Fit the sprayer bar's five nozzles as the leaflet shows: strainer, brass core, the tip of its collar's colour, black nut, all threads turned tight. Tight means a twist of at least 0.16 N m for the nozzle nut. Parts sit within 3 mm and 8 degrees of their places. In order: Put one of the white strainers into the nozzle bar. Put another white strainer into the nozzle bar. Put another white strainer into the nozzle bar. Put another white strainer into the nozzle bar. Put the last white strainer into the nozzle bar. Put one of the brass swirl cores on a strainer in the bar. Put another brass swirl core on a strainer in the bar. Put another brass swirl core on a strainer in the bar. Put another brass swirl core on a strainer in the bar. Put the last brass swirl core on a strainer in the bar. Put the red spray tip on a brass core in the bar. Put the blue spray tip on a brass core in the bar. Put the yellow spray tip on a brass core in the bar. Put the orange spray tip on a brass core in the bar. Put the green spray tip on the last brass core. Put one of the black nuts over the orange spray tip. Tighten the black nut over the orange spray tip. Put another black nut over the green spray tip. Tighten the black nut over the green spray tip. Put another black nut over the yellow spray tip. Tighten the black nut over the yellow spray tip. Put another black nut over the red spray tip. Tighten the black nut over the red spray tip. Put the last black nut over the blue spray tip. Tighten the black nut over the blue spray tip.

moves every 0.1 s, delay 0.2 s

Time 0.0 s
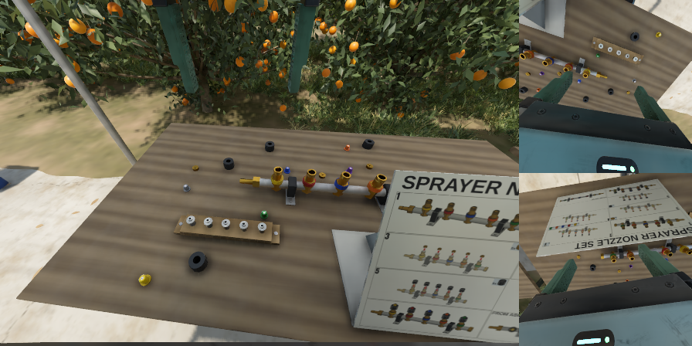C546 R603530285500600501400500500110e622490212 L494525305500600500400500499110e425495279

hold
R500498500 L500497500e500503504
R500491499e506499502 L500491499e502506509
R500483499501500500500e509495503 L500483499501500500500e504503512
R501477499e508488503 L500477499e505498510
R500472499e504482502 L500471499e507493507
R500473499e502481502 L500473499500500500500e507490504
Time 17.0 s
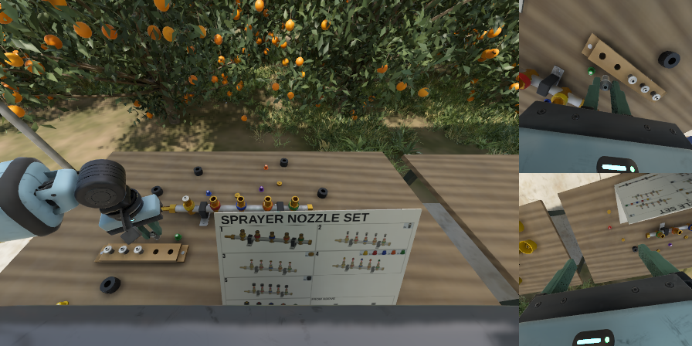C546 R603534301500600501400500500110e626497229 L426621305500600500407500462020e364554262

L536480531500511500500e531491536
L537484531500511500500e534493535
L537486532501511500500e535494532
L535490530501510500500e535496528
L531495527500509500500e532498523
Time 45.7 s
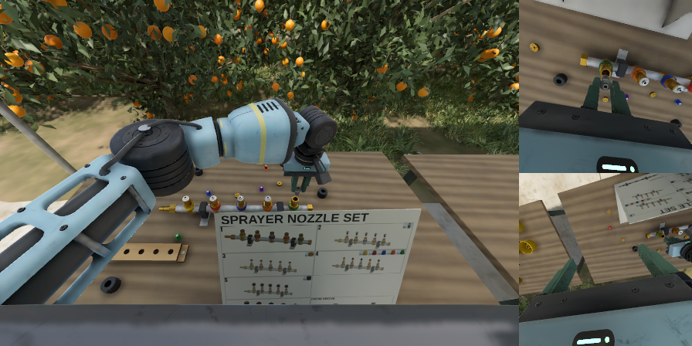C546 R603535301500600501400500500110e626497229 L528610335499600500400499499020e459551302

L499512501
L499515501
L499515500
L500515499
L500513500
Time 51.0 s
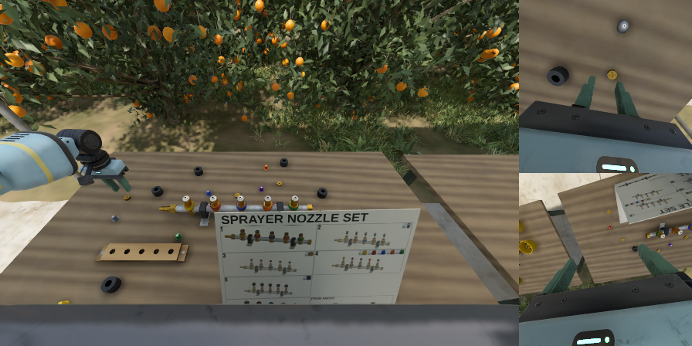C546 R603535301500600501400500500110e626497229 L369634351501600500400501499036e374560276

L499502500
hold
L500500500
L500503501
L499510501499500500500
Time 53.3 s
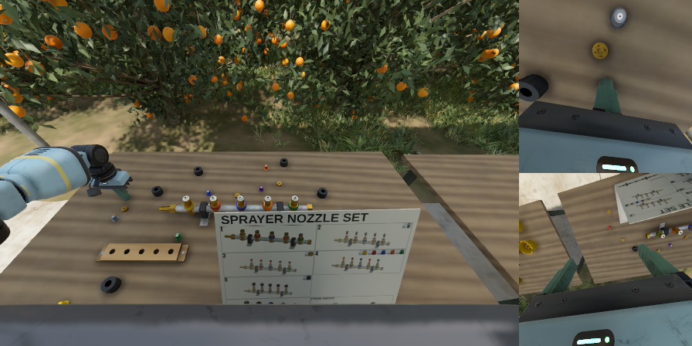C546 R603535301500600501400500500110e626497229 L366647351500600499400500499000e379568280

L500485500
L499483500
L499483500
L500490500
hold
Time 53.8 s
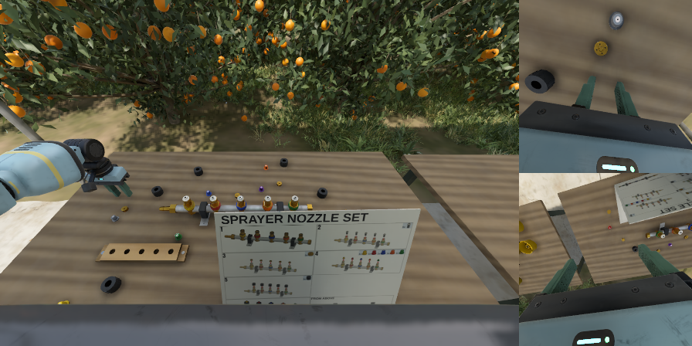C546 R603535301500600501400500500110e626497229 L366640351500600499400500499036e377565278

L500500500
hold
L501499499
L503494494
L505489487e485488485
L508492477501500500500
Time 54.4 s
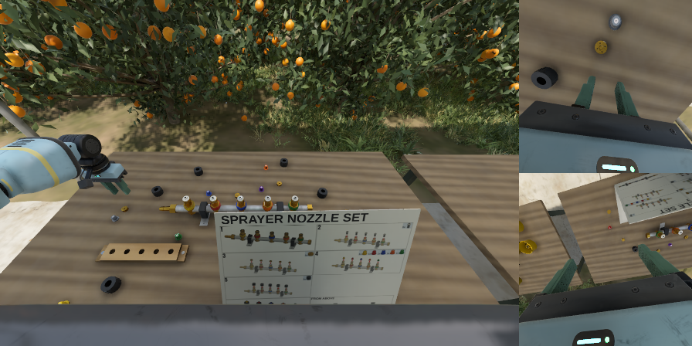C546 R603535301500600501400500500110e626497229 L366637351500600499400500499036e376563278

L510498471
L508506475
L506510485
L503508493
L501503498
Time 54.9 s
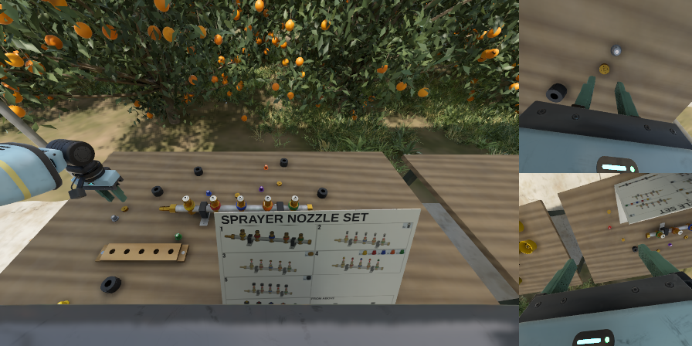C546 R603535301500600501400500500110e626497229 L370635340500600500400500499036e366559267

hold
hold
L500507500
L500515500
L500518501
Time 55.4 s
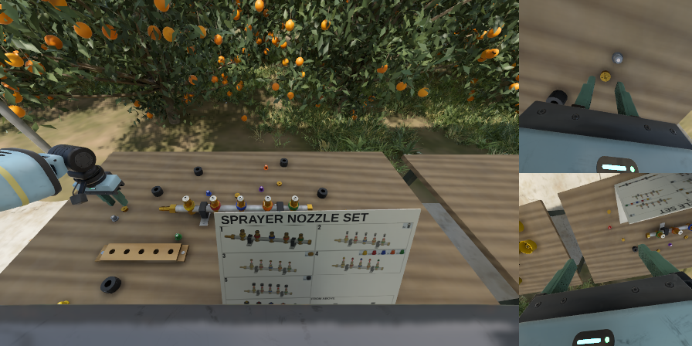C546 R603535301500600501400500500110e626497229 L371638338500600500400500499036e366560265

L500516500
L500513500
L500509500
L500505500
hold
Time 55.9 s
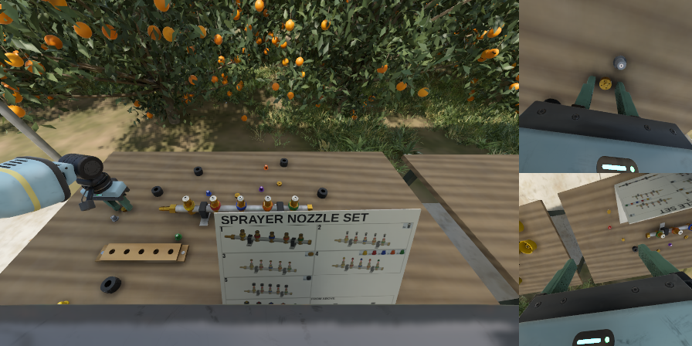C546 R603535301500600501400500500110e626497229 L371646338500600500400500499036e367563267

hold
L500499500500500500464
hold
hold
hold
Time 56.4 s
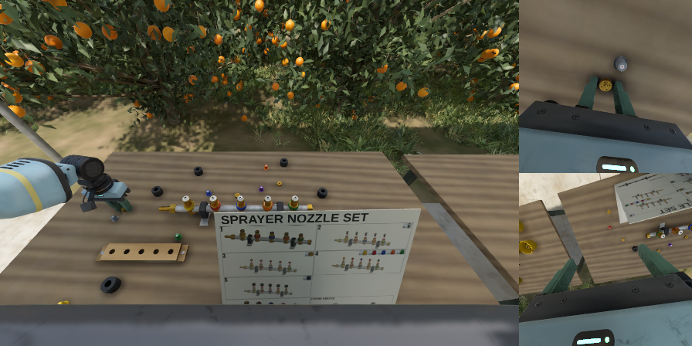C546 R603535301500600501400500500110e626497229 L371647338500600500400500499022e367564267

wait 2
L500494500
L501486500
L507476500
L516471499e496486497
L529469498e497485498
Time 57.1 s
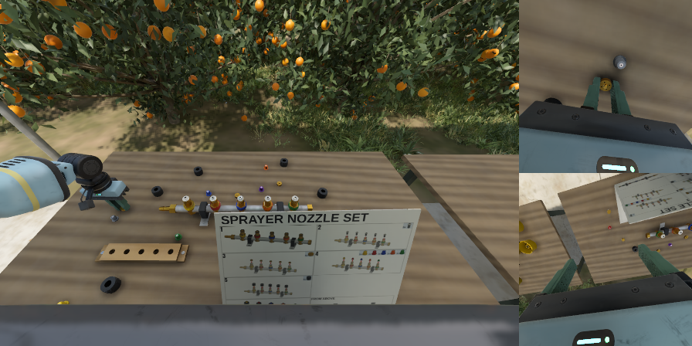C546 R603535301500600501400500500110e626497229 L371644338500600500400500499020e367563266

L539471496e498488499
L544474496e501491503
L546476496
L547478497
L548481496
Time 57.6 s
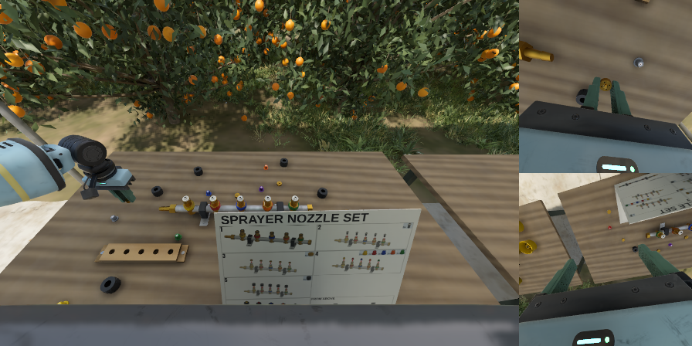C546 R603535301500600501400500500110e626497229 L387628337500600500400500499020e365556265

L549482496500500499500
L549482496e512492517
L548482496
L548482496
L545486496
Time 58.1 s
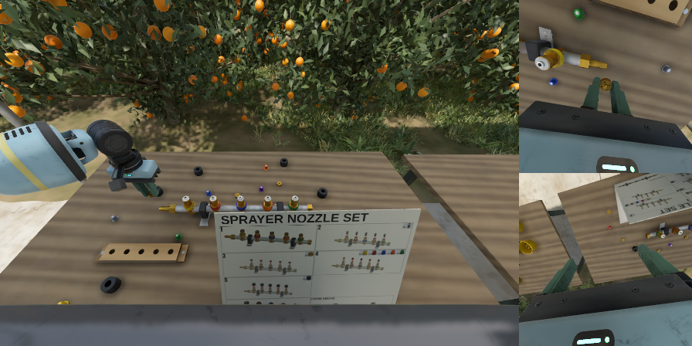C546 R603535301500600501400500500110e626497229 L413618335500600500400500499020e370553272

L540490497
L530499498
L520507499
L510508499
hold
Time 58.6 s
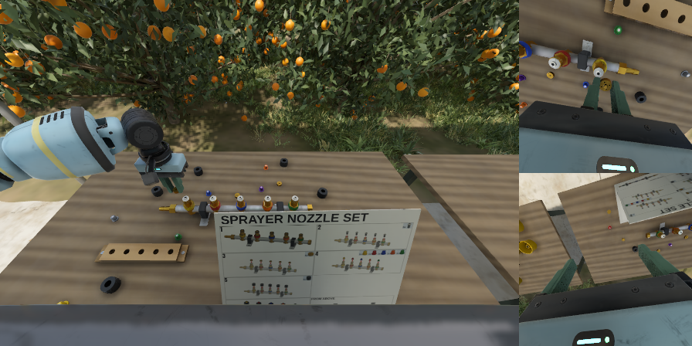C546 R603535301500600501400500500110e626497229 L435612334500600500400500499020e378552282

hold
hold
L499507500e500499500
L499514500
L500515500
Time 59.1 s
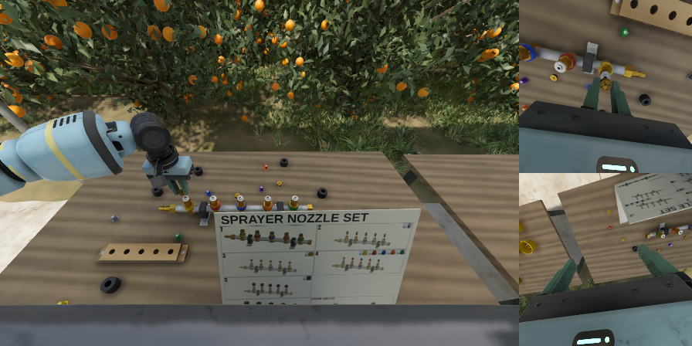C546 R603534301500600501400500500110e626497229 L438614334500600500400500499020e380553283

L500513500
L500509501
L500507500
hold
hold
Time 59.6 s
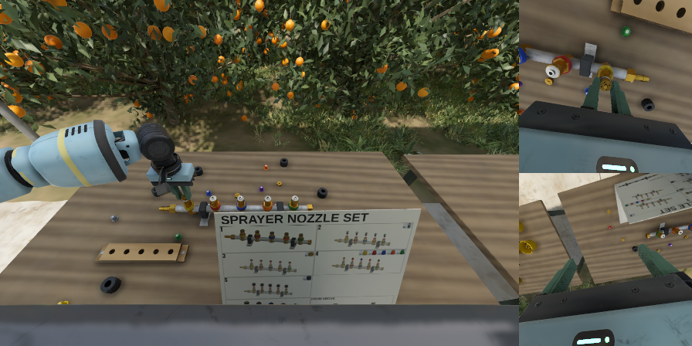C546 R603535301500600501400500500110e626497229 L437621334500600500400500499020e380555283

L500501500500500500516
hold
hold
hold
L500498500
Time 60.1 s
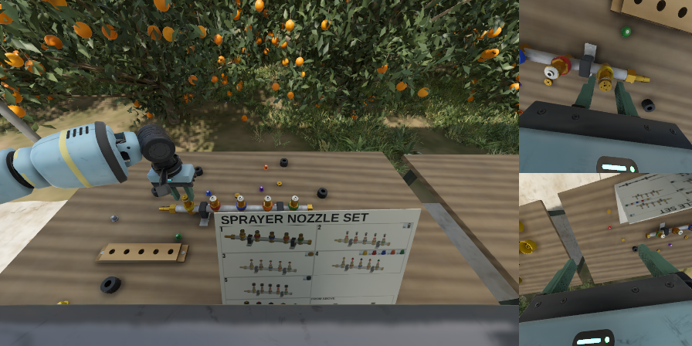C546 R603535301500600501400500500110e626497229 L437621334500600500400500499036e380555283

L500490500
L502482501
L511479506500504500500
L522482512500508500500
L535492519500511500500
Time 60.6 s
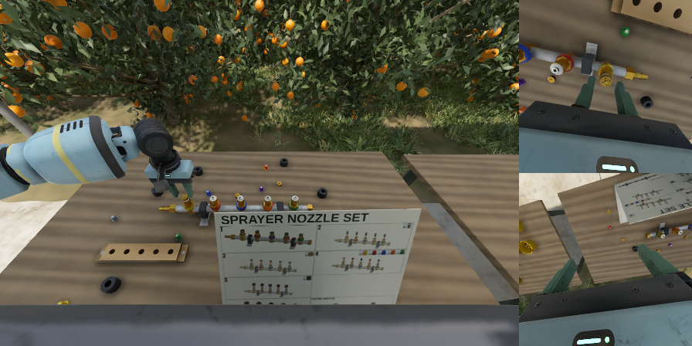C546 R603534301500600501400500500110e626497229 L438616334500600500400500500036e380554283

L543503523500513500500e540500528
L546511525500514501500e546503528
L545515525500513500500e547507524
L542524522500513500500
L537531520501513500500
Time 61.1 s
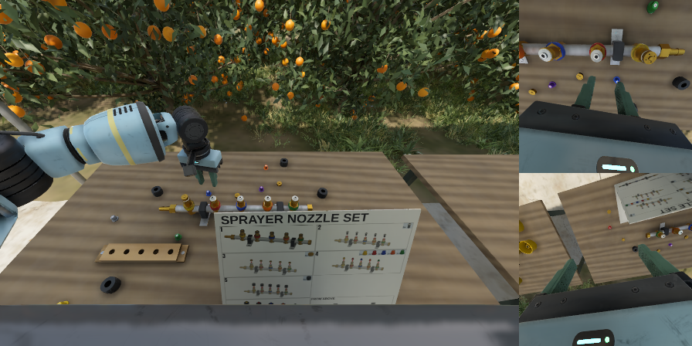C546 R603535301500600501400500500110e626497229 L458616345499600499402500522036e397553295

L530536516501512500500
L522536512501511500500
L514533508500509500500
L507526504500507500500
L503514502
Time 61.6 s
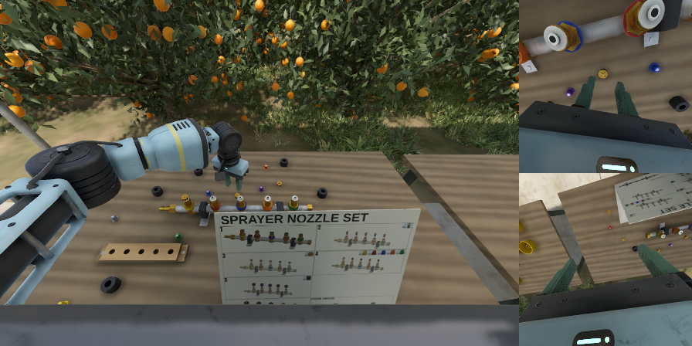C546 R603535301500600501400500500110e626497229 L475632354499600499410500543036e419562303

hold
L500500500
hold
L499502500
L499507500
L498513499
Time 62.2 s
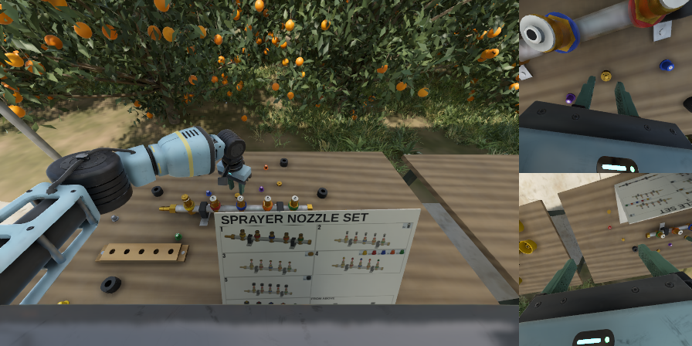C546 R603535301500600501400500500110e626497229 L476638355499600499412500547036e423566303

L499517499e502505499
L500516500
L500513501
L500509500
L500505500
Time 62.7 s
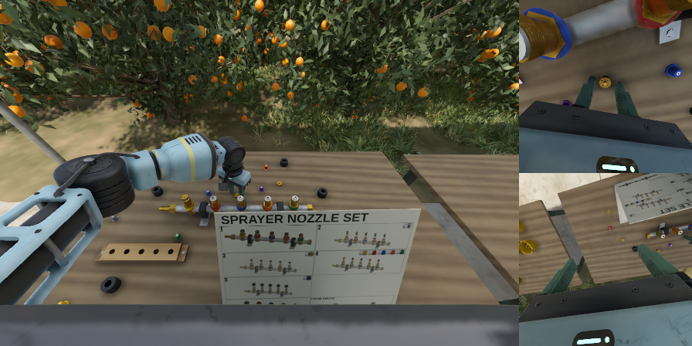C546 R603535301500600501400500500110e626497229 L475643355499600499412500547036e424569302

hold
hold
L500500500500500500464
hold
hold
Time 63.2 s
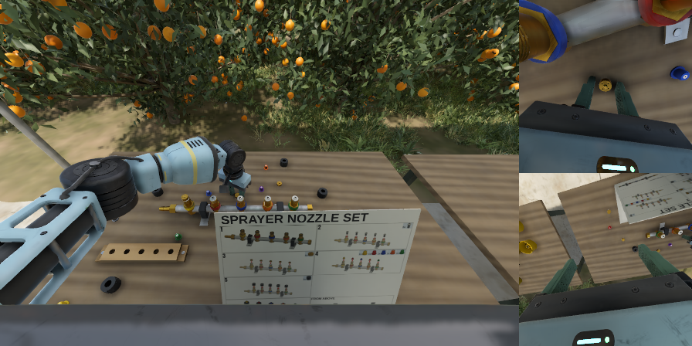C546 R603535301500600501400500500110e626497229 L475647355499600499412500547036e425570302

hold
hold
hold
L500493500
L500484500
L499472499501495500500
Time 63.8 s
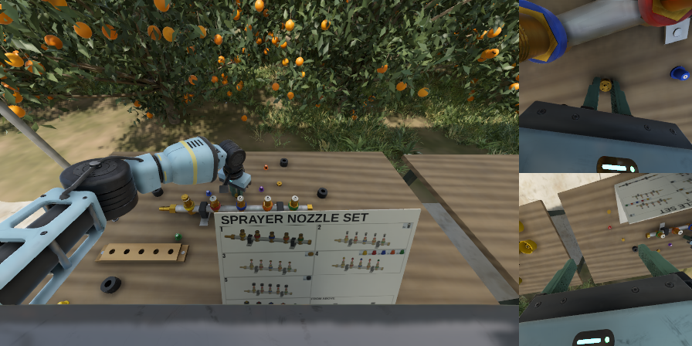C546 R603535301500600501400500500110e626497229 L475647355499600499412500547020e425570302

L497464496500490500500
L493455492500486500500e480475500
L489451486500484500500e473472498
L483453478500484499500e466474494
L478460471499484499500e462478489
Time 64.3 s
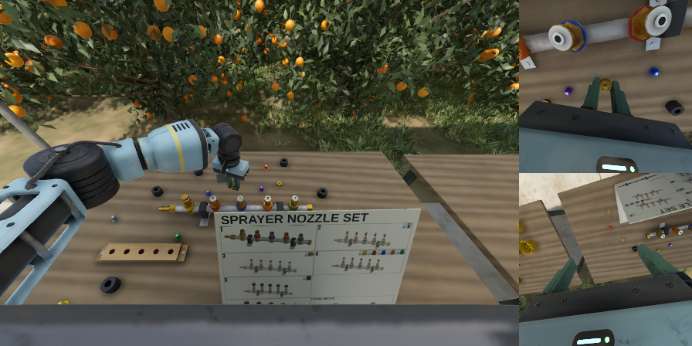C546 R603535301500600501400500500110e626497229 L474628353499600501405499532020e418562302

L475469468499485500500
L475481467499486500500
L481497474499489500500
L488507483499492500500
L494509491499495500500
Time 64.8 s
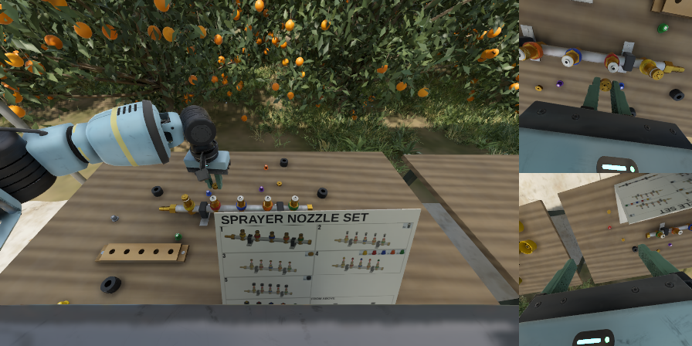C546 R603535301500600501400500500110e626497229 L463612339500600501400500507020e399552296

hold
hold
hold
L500507501
L500514501
L500515501
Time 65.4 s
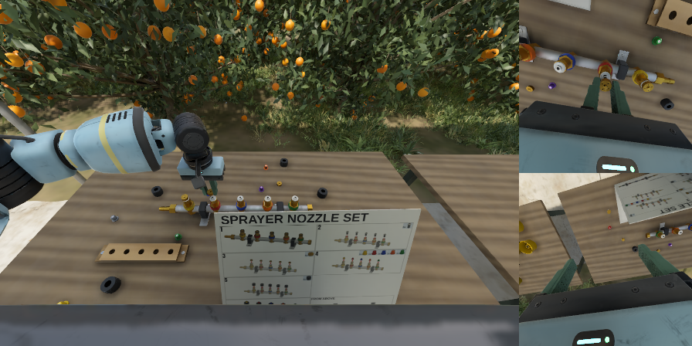C546 R603535301500600501400500500110e626497229 L460614334500600500400500499020e394553294

L501512500
L501509499
L500508500
hold
hold
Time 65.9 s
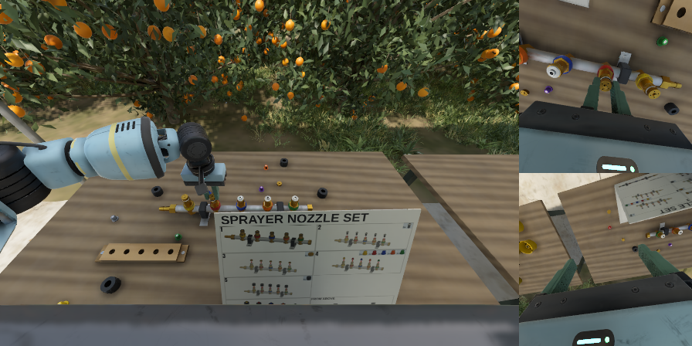C546 R603535301500600501400500500110e626497229 L460620334500600500400500499020e395556294

hold
L500502500500500500514
hold
hold
hold
L500494500
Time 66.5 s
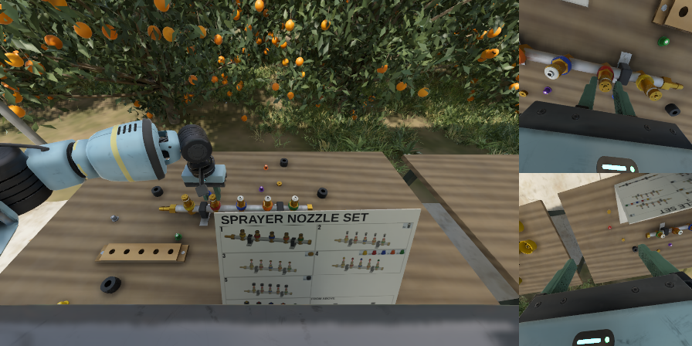C546 R603535301500600501400500500110e626497229 L460622334500600500400500499034e395557294

L500485500
L495477498e494486497
L486474493e486484492
L474476488e476486485
L462483482
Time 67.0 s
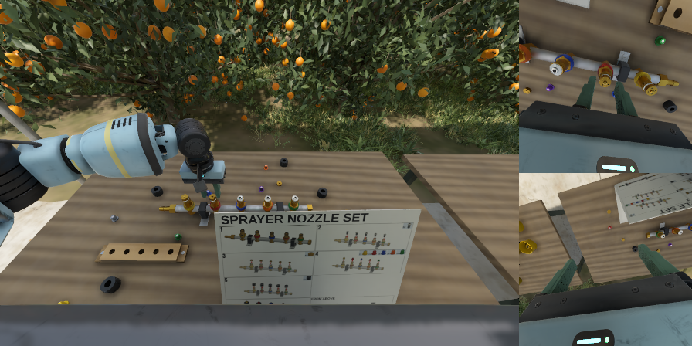C546 R603535301500600501400500500110e626497229 L459616334500600500400500500034e394554294

L455487479
L452489478
L454492478500500501500
L458495480
L467501484
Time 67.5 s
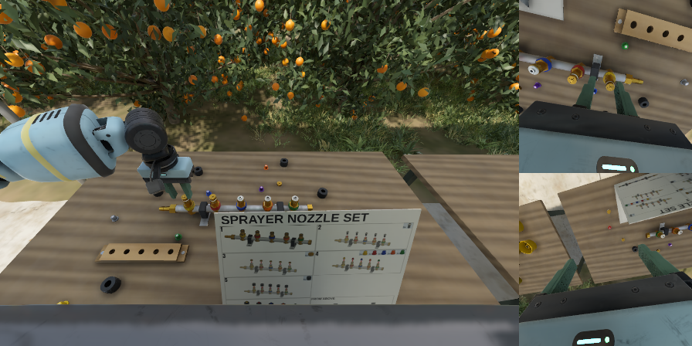C546 R603534301500600501400500500110e626497229 L440607324500600500400500499034e377549280

L477509489
L488511494
L496506498
L499502500
hold
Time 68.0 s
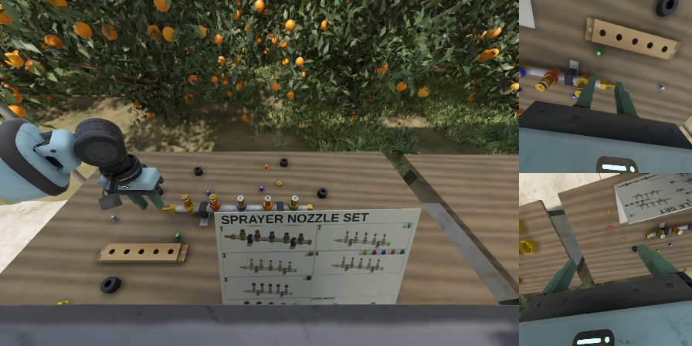C546 R603534301500600501400500500110e626497229 L424608317500600500400500500034e366551267

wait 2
R501501499
R502502498500501501500
R504502496500502503500
R506503495500503504500
R507505493500503505500e507508492
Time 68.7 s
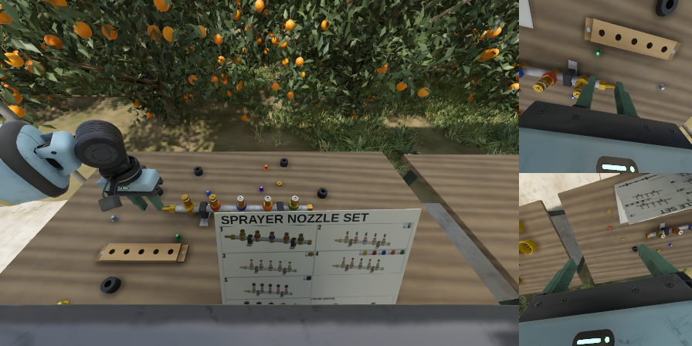C546 R603535300500600501400500500110e627498228 L424609317500600500400500499034e366551266

R507507492499503506500
R507508491499503507500
R508511490499504508500e512518490
R507512490499504509500e512519489
R506513490498504510500e512522491
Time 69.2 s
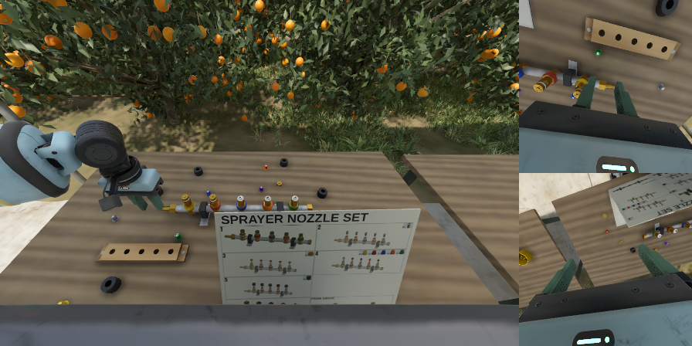C546 R607538297490599500401490506110e632504224 L424609317500600500400500499034e366551266

R504515490498503511500e513525492 Le500496500
R501517490498502512500 L500500500
R498518491497501512500
R495520493496500513500
R491519495497499513500
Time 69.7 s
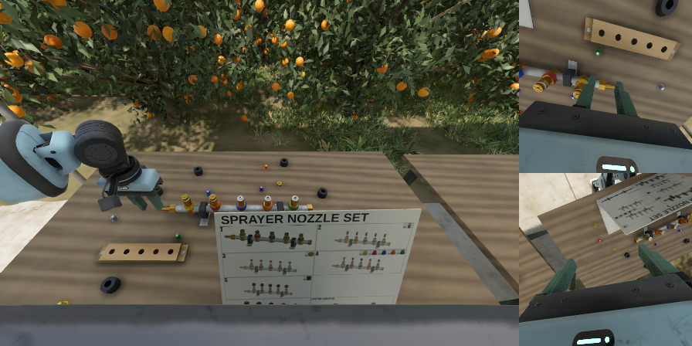C546 R609545291470596499405471513110e639517219 L424609317500600500400500499034e366550266

R489518496497498513500e510534504
R488518498497497511500e508533509
R488516500497497509500e506529511
R488514502497497507500e504525512
R490512503499498504500e503522511
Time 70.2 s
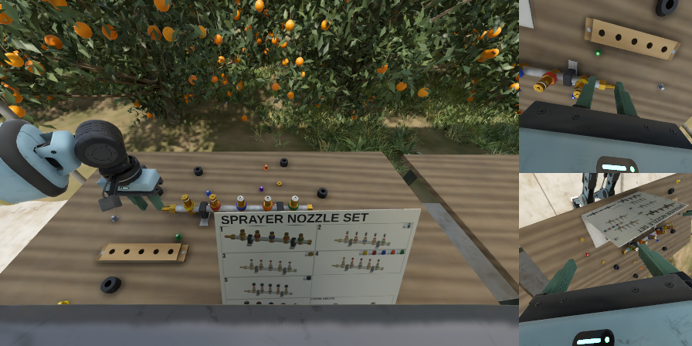C546 R604555288449586492414450513110e644534221 L424609317500600500400500499034e366550266

R491513505499498502500e502520512
R491509506500498501500e502514513
R491511507499497500500
R492508508500497498500
R492509509500498497500e500509514
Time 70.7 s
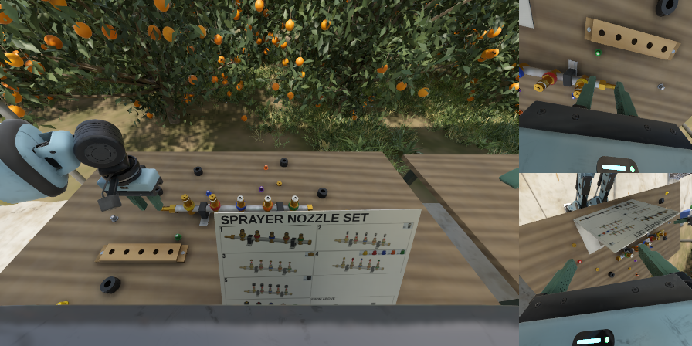C546 R599562290443581487418444511110e646545227 L424609316499600500400499499034e366550266

R492507509501498497500e499503513 Le501497500
R493505509502498496500e499502513
R493506510502498495500e499501516
R492504510502498494500e498498516
R492501510502497494500e498494515
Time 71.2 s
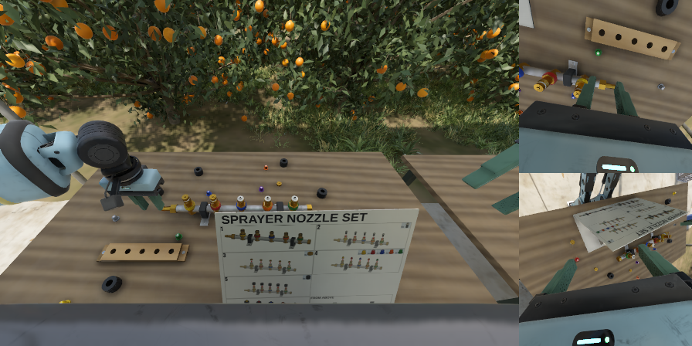C546 R594567295448584486415448507110e645550235 L424610317499600500400499499034e366550267

R493501510502497494500e497494515
R494500510502498493500e497494514
R495500509502499492500e497492513
R496499508502499492500e496490513
R496498508502499492500e496489512
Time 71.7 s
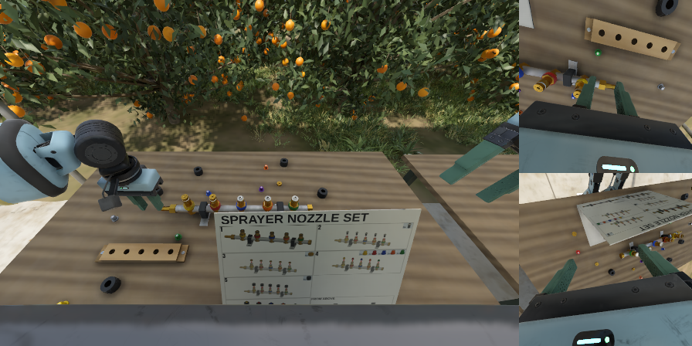C546 R590568300459590487409459501110e643547243 L424609317499600500400499499034e366550266

R497497508503499492500e496487510
R499497507503499492500e496487509
R500496506503499492500e497487507
R501496506503500492500e497487507
R501494505503501492500e496488506
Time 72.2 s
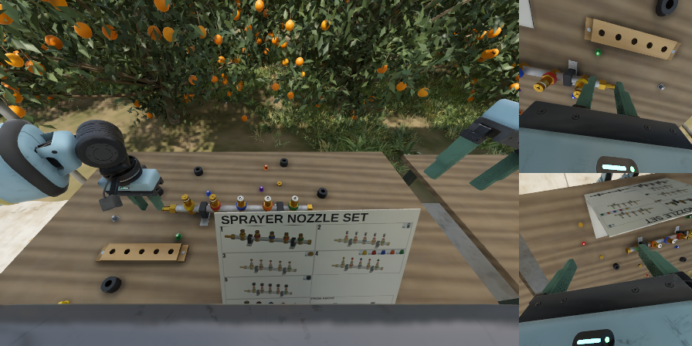C546 R589567305472595490404472498110e641541249 L424609317499600500400499499034e366550267

R502495505502501492500e496487504 Le500499500
R502495505502500493500e496486503
R503495504502501494500e497490502
R503494503503501494500e497488500
R503496502502501494500e498491500
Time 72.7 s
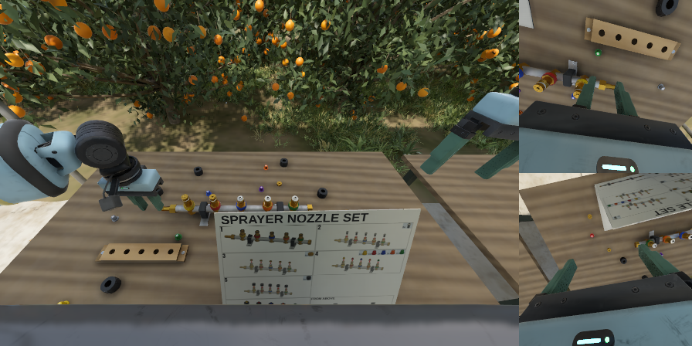C546 R589564308488599495401487497110e639534251 L424609316499600500400499499034e366549266

R503495502502501495500e497491501
R503497502501501496500e498493500
R503497502501501497500
R502498501501500498500
R501498501501500498500
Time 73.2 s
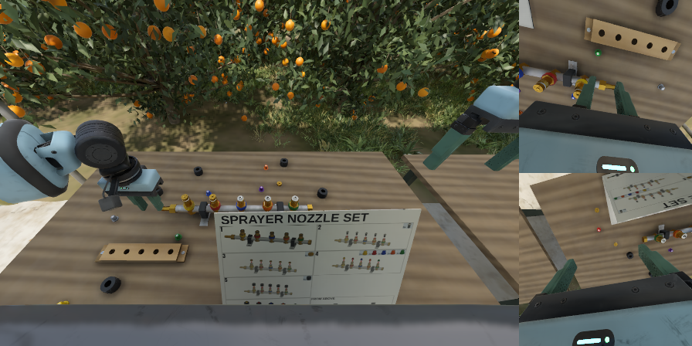C546 R591561309497600499400497499110e638529251 L424609316499600500400499499034e366549266

hold
hold
R501500500
hold
hold
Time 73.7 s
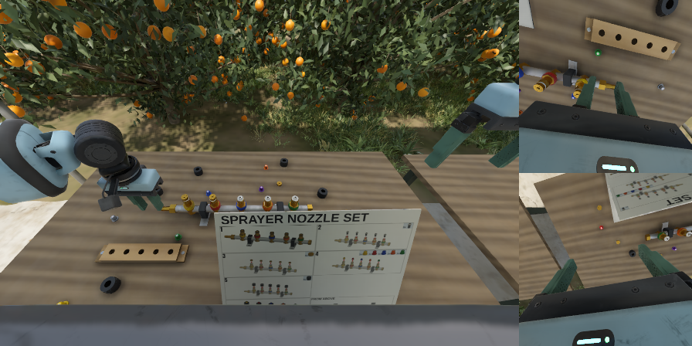C546 R592560309500600500400500499110e638528252 L424609316500600500400500499034e366549266

R501503494500496500460e502501495
R502508489501490500460e505504489
R503521485503486500460
R504535483505483501460
R504545482506481502460
